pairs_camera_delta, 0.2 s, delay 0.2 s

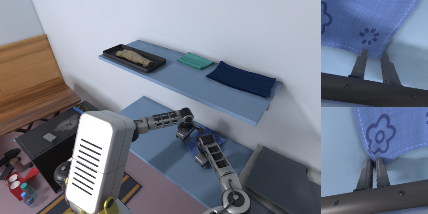R 237 299 989, 15 70 69, 79 -51 34, 9. L 144 196 1094, 8 74 66, -66 54 -53, 28. Base. Camera 873, -3 -78 -63

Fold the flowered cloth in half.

R: position x=+0 y=+2 z=+2 rotation rx=-0.2 ry=+0.0 rz=+0.1 grip=-1 | L: position x=+2 y=+4 z=+4 rotation rx=-1.1 ry=-0.6 rz=+0.8
